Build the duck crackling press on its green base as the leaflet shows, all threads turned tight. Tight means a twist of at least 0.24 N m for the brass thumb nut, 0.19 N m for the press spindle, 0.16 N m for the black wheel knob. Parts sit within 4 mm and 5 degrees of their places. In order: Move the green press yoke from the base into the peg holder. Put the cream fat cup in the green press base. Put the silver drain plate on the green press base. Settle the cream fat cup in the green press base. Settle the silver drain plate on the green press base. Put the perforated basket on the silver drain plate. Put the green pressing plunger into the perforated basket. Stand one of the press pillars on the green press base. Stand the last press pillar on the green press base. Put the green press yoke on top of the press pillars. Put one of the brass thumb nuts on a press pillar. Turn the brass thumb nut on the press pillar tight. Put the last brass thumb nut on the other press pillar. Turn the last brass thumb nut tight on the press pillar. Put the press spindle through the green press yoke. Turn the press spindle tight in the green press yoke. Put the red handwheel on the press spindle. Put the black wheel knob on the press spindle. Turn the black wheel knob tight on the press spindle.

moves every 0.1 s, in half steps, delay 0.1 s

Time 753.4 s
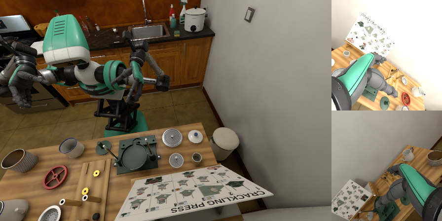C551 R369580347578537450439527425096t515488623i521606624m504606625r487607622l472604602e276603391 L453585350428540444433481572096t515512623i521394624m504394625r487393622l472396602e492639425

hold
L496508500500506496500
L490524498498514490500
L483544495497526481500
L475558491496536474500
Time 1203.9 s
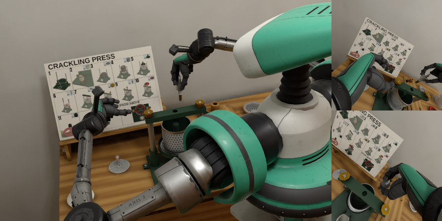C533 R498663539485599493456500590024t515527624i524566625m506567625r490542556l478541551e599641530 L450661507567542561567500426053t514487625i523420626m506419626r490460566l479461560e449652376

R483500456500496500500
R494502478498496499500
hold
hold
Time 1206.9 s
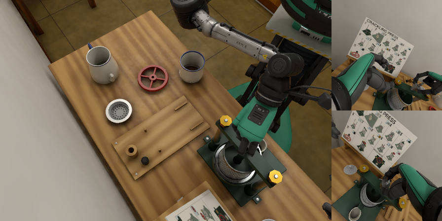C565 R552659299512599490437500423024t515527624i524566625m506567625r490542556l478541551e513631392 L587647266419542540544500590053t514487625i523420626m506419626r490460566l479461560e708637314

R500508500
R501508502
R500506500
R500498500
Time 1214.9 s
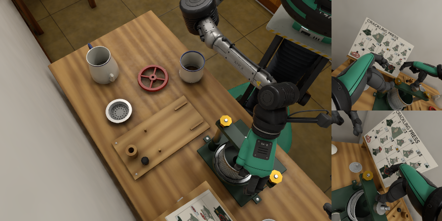C565 R549661283500600500475500403079t522503625i524596626m506596625r490541566l479539560e518628383 L587647266419542540544500590053t514487625i523420626m506419626r490460566l479461560e708637314

R475502523t489497500
R484502531t489492499
R493504526t491486498
Rt495482498
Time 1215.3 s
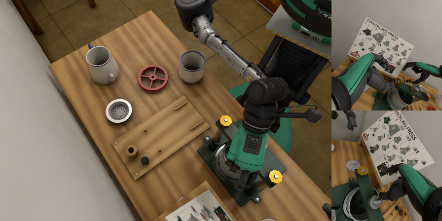C565 R545661286500600500474500403070t511512626i524596626m506596625r490541566l479539560e516629387 L586647266419542540544500590053t514487625i523420626m506419626r490460566l479461560e708637314

R503500507t501482498
Rt504487498
Rt506491498
R506500508t508495499
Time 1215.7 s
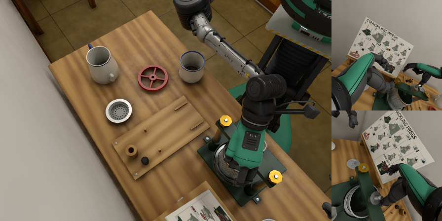C565 R545661288500600500475500403088t507493623i524596626m506596625r490541566l479539560e515629388 L586647266419542540544500590053t514487625i523420626m506419626r490460566l479461560e708637314

R514500517t509499500
R521500516t509502501
R527500511t508504502
R528500500t507505502e507494489
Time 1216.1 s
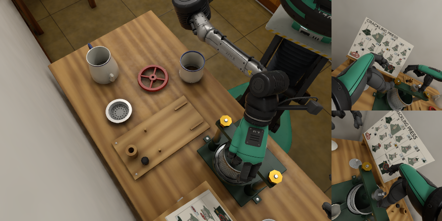C565 R548661290500600500475500403091t513490623i524596626m506596625r490541566l479539560e514630389 L586647266419542540544500590053t514487625i523420626m506419626r490460566l479461560e708637314

R527500489t505506502
R519500479t502506501
R508500475t500505501
R497500474t498504500
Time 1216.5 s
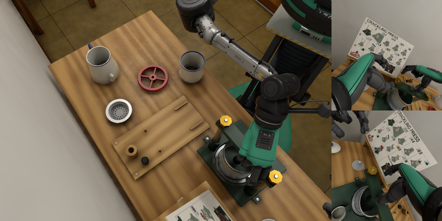C565 R553662288500600500475500403086t520496624i524596626m506596625r490541566l479539560e516629386 L587647266419542540544500590053t514487625i523420626m506419626r490460566l479461560e708637314

R488500476t497503500
R479498484t496503500
R472498491t495503500
R468500502t492502500
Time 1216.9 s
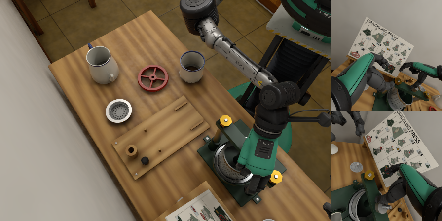C565 R551661283500600500475500403083t523499624i524596626m506596625r490541566l479539560e519628383 L587647266419542540544500590053t514487625i523420626m506419626r490460566l479461560e708637314

R469500512t489500500
R473502524t486496499
R484504531t486491499
R498504535t488485498
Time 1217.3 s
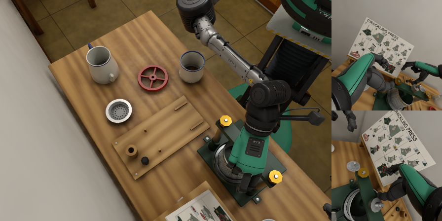C565 R546661285500600499474499403070t516511625i524596626m506596625r490541566l479539560e517629386 L587647265419542540544500590053t514487625i523420626m506419626r490460566l479461560e708637314

R512502534t494481497
R524500524t501483497
R530500512t505490498
R529502497t506497500
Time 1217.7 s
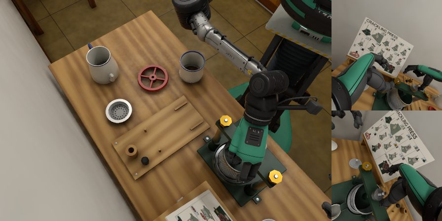C565 R548662290500600499475499403089t507492622i524596626m506596625r490541566l479539560e514630389 L586647266419542540544500590053t514487625i523420626m506419626r490460566l479461560e708637314

R524502488t506504502
R516500482t505507502e513492481
R510498477t504509502e513490481
R499498473t503510502
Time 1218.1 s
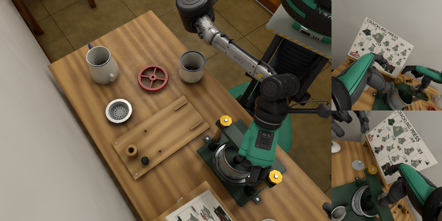C565 R553662288500600500475500403091t515491623i524596626m506596625r490541566l479539560e516629386 L587647266419542540544500590053t514487625i523420626m506419626r490460566l479461560e708637314

R487500474t501510502
R476500480t498509502
R470500488
R467500501t493503500
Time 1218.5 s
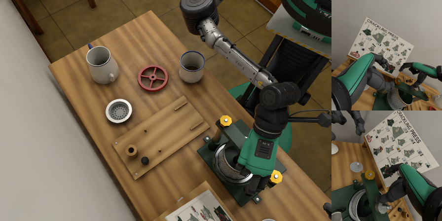C565 R551662283500600500475500403082t522500625i524596626m506596625r490541566l479539560e519628383 L587647266419542540544500590053t514487625i523420626m506419626r490460566l479461560e708637314

R467500514t491501500
R475502523t489497499
R485502530t489492498
R499502534t491486498
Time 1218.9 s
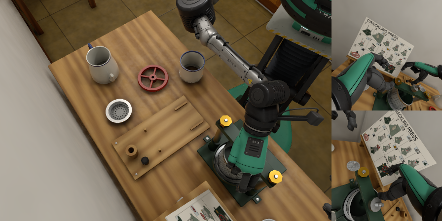C565 R546662285500600500475499403070t516512626i524596626m506596625r490541566l479539560e517629386 L587647266419542540544500590053t514487625i523420626m506419626r490460566l479461560e708637314

R511502535t495482497
R524502530t502481498
R533500522t506486498
R534500514t507493499
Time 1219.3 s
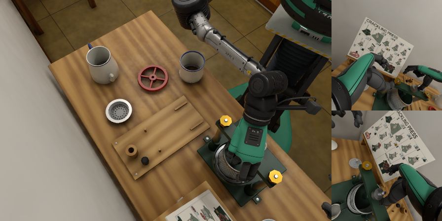C565 R548662291500600499475499403088t508494623i524596626m506596625r490541566l479539560e514630390 L586647266419542540544500590053t514487625i523420626m506419626r490460566l479461560e708637314

R529502507t505502501
R518502503t503506502
hold
R501500502t501504501
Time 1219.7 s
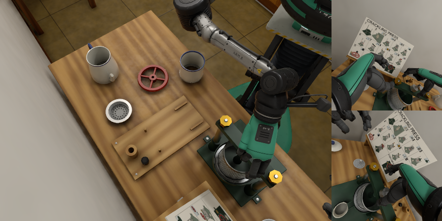C565 R553662292500600500475500403087t514494624i524596626m506596625r490541566l479539560e515631389 L587647266419542540544500590053t514487625i523420626m506419626r490460566l479461560e708637314

hold
hold
R497498487
R493498475e510490484
R495498468e512488480
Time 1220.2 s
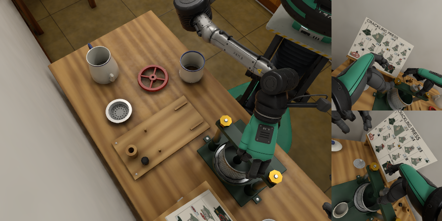C565 R553662291500600500475500403085t515497625i524596626m506596625r490541566l479539560e515631388 L587647266419542540544500590053t514487625i523420626m506419626r490460566l479461560e708637314

R499500470t500501500
R493500472t499506501
R484498474t498508501
R475498482t496509501
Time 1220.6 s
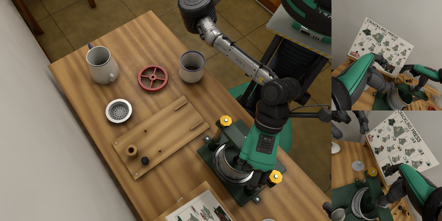C565 R553663286500600500475500403090t518491624i524596626m506596625r490541566l479539560e518629384 L587647266419542540544500590053t514487625i523420626m506419626r490460566l479461560e708637314

R468498492t493509501
R465500505500500500500t490506500
R467502516t487503500
R475504526t485497499
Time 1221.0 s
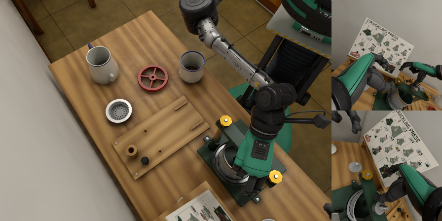C565 R549662283500600500474500403077t524504625i524596626m506596625r490541566l479539560e518629384 L587647266418542540544500590053t514487625i523420626m506419626r490460566l479461560e708637314

R488502533t487491499
R502502534t491485498
R514500530t498485498
R522500518t503488498
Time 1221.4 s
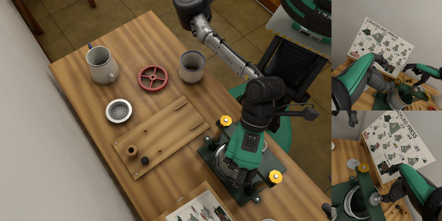C565 R545663288500600500475500403078t506504625i524596626m506596625r490541566l479539560e514629389 L586647266419542540544500590053t514487625i523420626m506419626r490460566l479461560e708637314

R528502506t505493499
R529502495t506496500
R523500487t506500501
R514498479t506502501
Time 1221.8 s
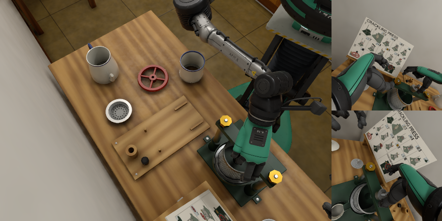C565 R550663290500600500475500403090t509491623i524596626m506596625r490541566l479539560e515630388 L587647266419542540544500590053t514487625i523420626m506419626r490460566l479461560e708637314

R507500474t505505501
R496500473t503507502
R485500476t501508502
R475500485t498508501
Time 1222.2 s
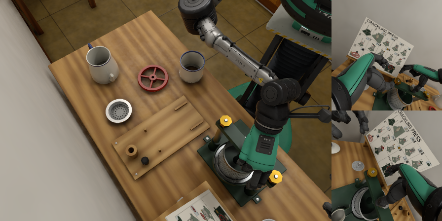C565 R553663286500600500475500403090t518491623i524596626m506596625r490541566l479539560e518630384 L587647266419542540544500590053t514487625i523420626m506419626r490460566l479461560e708637314

R469500494t495508501
R465500505t492506501e486494514
R467502514
R472504525
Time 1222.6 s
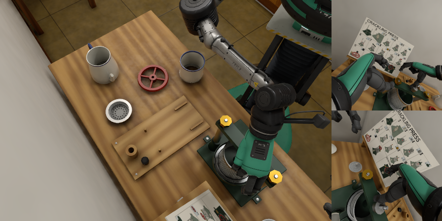C565 R549662283500600500474500403081t528500625i524596626m506596625r490541566l479539560e518629384 L587647266418542540544500590053t514487625i523420626m506419626r490460566l479461560e708637314

R482506532t484494499
R496506537t482487497
R511506535t484480497
R524504527t490474496
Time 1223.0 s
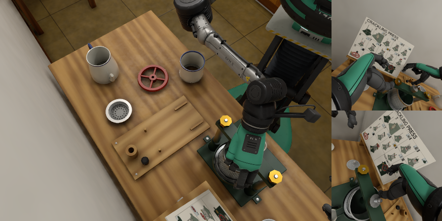C565 R545662287500600500474500404065t514517625i524596626m506596625r490541566l479539560e515629388 L586647265419542540544500590053t514487625i523420626m506419626r490460566l479461560e708637314

R533500512t500480497
R530500496t504490498
R524502485t509502502
R514502479t509507503
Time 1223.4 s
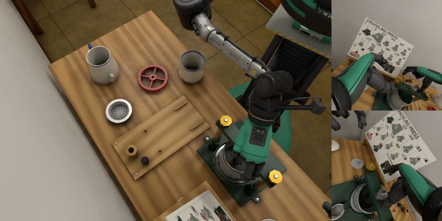C565 R550663290500600500475500403092t506489622i524596626m506596625r490541566l479539560e515630389 L587647266419542540544500590053t514487625i523420626m506419626r490460566l479461560e708637314

R504500476t507509503
R494498474t504510502
R485498476t501511502
R474500480t498511502
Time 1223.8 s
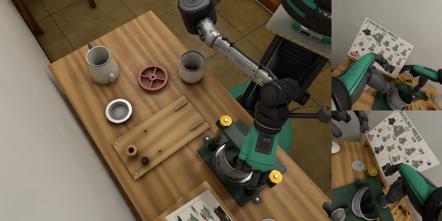C565 R552663286500600500475500403091t518491623i524596626m506596625r490541566l479539560e518630384 L587647266419542540544500590053t514487625i523420626m506419626r490460566l479461560e708637314

R467500488t495510501
R466500502t491507500
R467502516t488505500
R476502527t487498499
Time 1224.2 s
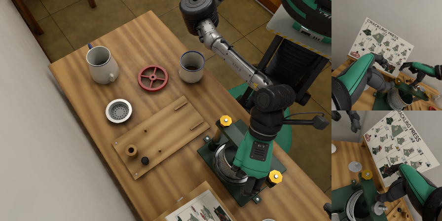C565 R548663283500600500474500403077t523504625i524596626m506596625r490541566l479539560e518629384 L587647266418542540544500590053t514487625i523420626m506419626r490460566l479461560e708637314

R488502533t490493499e479498528
R502502534t494487499
R517500530t499486499
R525500518t503489499
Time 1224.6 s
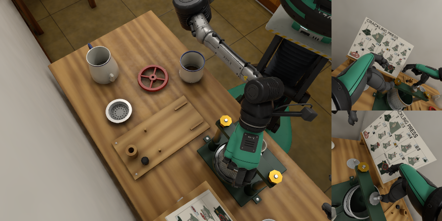C565 R545663288500600500475500403077t508505625i524596626m506596625r490541566l479539560e514629389 L586647266419542540544500590053t514487625i523420626m506419626r490460566l479461560e708637314

R529500507t506492499
R529500495t507496500
R526500484t506500500
R517500476t505502501
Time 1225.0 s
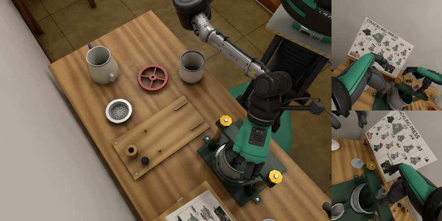C565 R550664291500600500475500403089t511492623i524596626m506596625r490541566l479539560e515630389 L587647266419542540544500590053t514487625i523420626m506419626r490460566l479461560e708637314

R506500472t503504501
R495500471t502505501
R487500472t500507501
R474500475t498507501
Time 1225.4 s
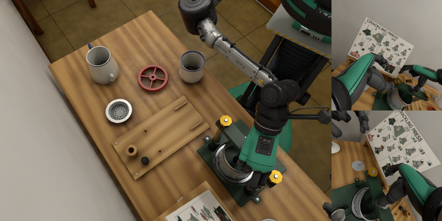C565 R553664285500600500475500403090t518492623i524596626m506596625r490541566l479539560e518630384 L587647266419542540544500590053t514487625i523420626m506419626r490460566l479461560e708637314

R463500483t495506501
R454500501
R455500518t493501500
R471500534t497498500
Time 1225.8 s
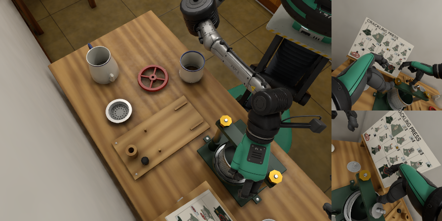C565 R546664282500600500475500403081t517500625i524596626m506596625r490541566l479539560e518629384 L587647266419542540544500590053t514487625i523420626m506419626r490460566l479461560e708637314

R486498543t499497500e472500535
R494498531t501498500e480498526
R499498511t501499500e492496509
hold
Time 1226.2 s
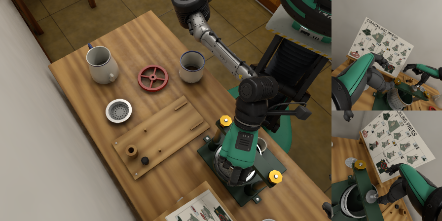C565 R542664289500600500475499403084t514498625i524596626m506596625r490541566l479539560e513630390 L587647266419542540544500590053t514487625i523420626m506419626r490460566l479461560e708637314

hold
R514500517
R526500533
R540500530
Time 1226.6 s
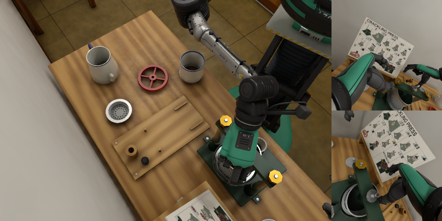C565 R543664290500600500475500403084t514498625i524596626m506596625r490541566l479539560e513630391 L587647266419542540544500590053t514487625i523420626m506419626r490460566l479461560e708637314

R544500516
R541500500
R529500492
R514498491
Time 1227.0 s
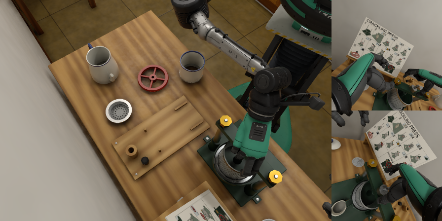C565 R551664294500600500475500403084t514498625i524596626m506596625r490541566l479539560e513631391 L587647266419542540544500590053t514487625i523420626m506419626r490460566l479461560e708637314

R503498497
hold
hold
hold
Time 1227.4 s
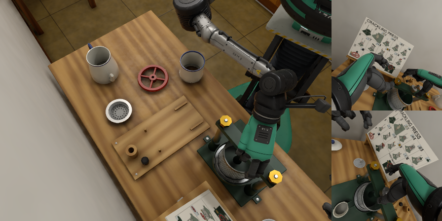C565 R553664293500600500475500403084t514498625i524596626m506596625r490541566l479539560e515631389 L587647266419542540544500590053t514487625i523420626m506419626r490460566l479461560e708637314

hold
R498498504500488500500t501504500i500495500m500495500
R498498510500474500500t501510500i500490500m500489500
R497498515500458500500t500510500i500489500m500488500
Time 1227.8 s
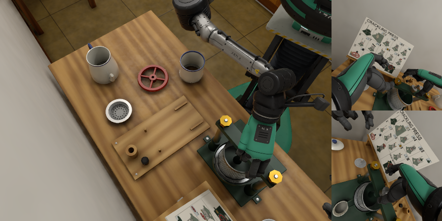C565 R553664293500600500480500402079t515500625i524593626m506594625r490541566l479539560e514631390 L587647266419542540544500590053t514487625i523420626m506419626r490460566l479461560e708637314

R497500515500448500500t500510500i500489500m500488500
R497500515500440500500t500509500i500489500m500489500
R499500514500436500500t500509500i500496500m500495500
R497500513502430499500t500502500i500495500m500496500
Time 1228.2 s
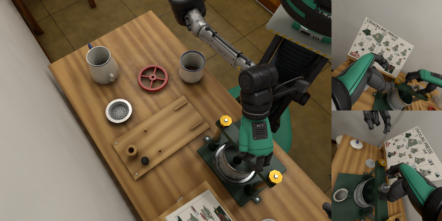C565 R552664296499600500519500402051t515512625i524579626m506578626r490541566l479539560e511632395 L587647266419542540544500590053t514487625i523420626m506419626r490460566l479461560e708637314

R498498510500424497500t500509499i499494499m500494499r500500499l500500499
R501498507499430498500t500500499i500497500m500498500r500500501l500501500e507498489
R499500506499440498500t500506499i500497499m500497499r500499500
R499500506500456500500t500499500i500502500m500502500r500500501
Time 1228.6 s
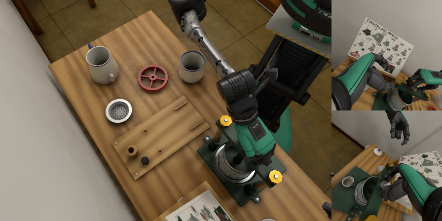C565 R552664298500600500564500423042t515518624i524574625m506574625r490540566l479539559e511632395 L586647266419542540544500590053t514487625i523420626m506419626r490460566l479461560e708637314

R500500503500470500500
Rl500499500
R498500501500496500500
hold
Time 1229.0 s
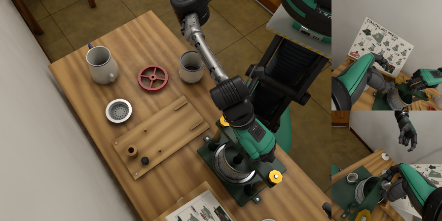C565 R552664299500600500577500436043t515518624i523576625m506576625r490540566l479539560e513632392 L587647266419542540544500590053t514487625i523420626m506419626r490460566l479461560e708637314

hold
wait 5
Rt500506500i500495500m500495500
Rt500511500i500489500m500489500
Rt500512500i500489500m500489500
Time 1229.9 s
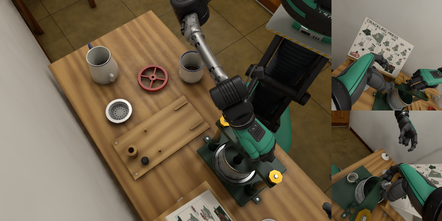C565 R552664299500600500577500436041t515519624i523575625m506575625r490540566l479539560e513632392 L587647266419542540544500590053t514487625i523420626m506419626r490460566l479461560e708637314

Rt500498500i500489500m500488500
Rt500503499i500501500m500501500r500500499
Rt501514496i499498498m500497497r500500497l500501498
Rt502527492i499495497m499494495l501500497
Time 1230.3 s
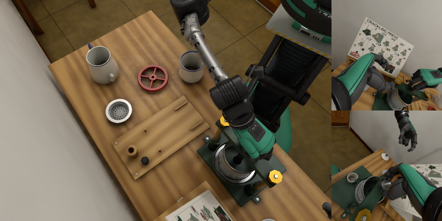C565 R552664299500600500577500436028t515522625i524564626m506565626r490540566l479539560e513632392 L587647266419542540544500590053t514487625i523420626m506419626r490460566l479461560e708637314

Rt503529491i499491497m499491496r500500497l501501497
Rt503528491i499489497m499489496r500500497l501501497
Ri498488497m500488496r500500497
Rr500500497l500500498
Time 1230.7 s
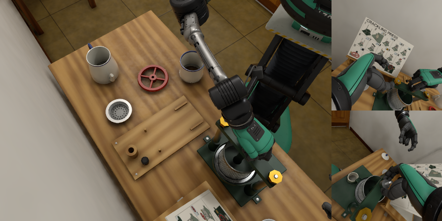C565 R552664299500600500577500436025t515527624i524565624m506566624r490540562l479540556e513632392 L586647266419542540544500590053t514487625i523420626m506419626r490460566l479461560e708637314

Rr500500497l500500498
Rl500500498
R502500499500512500500r500501497l500501498
R502500499500534500500
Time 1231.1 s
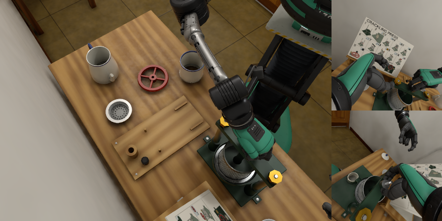C565 R552664299500600500577500436025t515526624i523565625m506566625r491540559l479540554e513632392 L586647266419542540544500590053t514487625i523420626m506419626r490460566l479461560e708637314

R502498499500552500500
R502498499500558500500r499501499l500501499
R502500499500558500500
R499500498500558500500
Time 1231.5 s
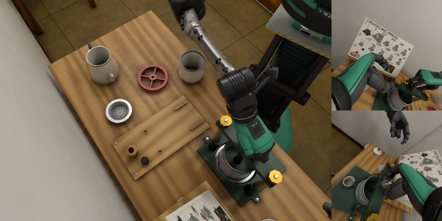C565 R552664299500600500554500416024t512526624i523564625m506566625r490541557l478541552e511632396 L587647266419542540544500590053t514487625i523420626m506419626r490460566l479461560e708637314

R499500498500560500500t509527491m499487495r500501499l500500499e492488506
R497498497500560500500
R496498498498552501500t513527491
R496498498498536501500
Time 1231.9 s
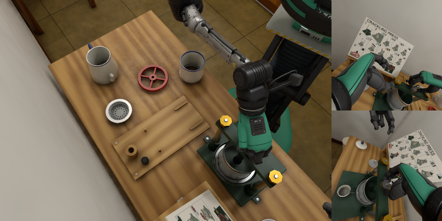C565 R552664299501600500515500401023t508527624i523563624m507567625r490542556l478542551e509631398 L587647266419542540544500590053t514487625i523420626m506419626r490460566l479461560e708638314

R500500500500492500500t515527491m499486494
R498500501502480499500
hold
R500500500
